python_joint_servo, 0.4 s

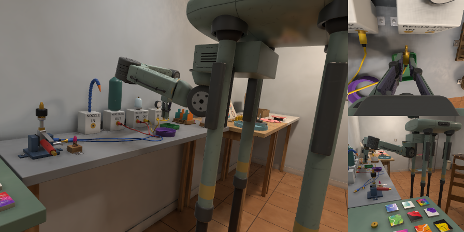R joints -20 104 86 106 85 83 92, 661 -302 81, 17 -11 -98, 0 -99 11, 14. Torso joints 620. Base. Camera -146 640 259, 61 -78 -14, -77 -63 9
arm.servo_j([-0.341, 1.824, 1.492, 1.850, 1.477, 1.456, 1.598])
arm.gripper.move(0.014)
torso.move(0.620)
base.move(0.000, 0.000, 0.000)

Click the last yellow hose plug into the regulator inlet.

arm.servo_j([-0.301, 1.785, 1.547, 1.795, 1.526, 1.417, 1.609])
arm.gripper.move(0.000)
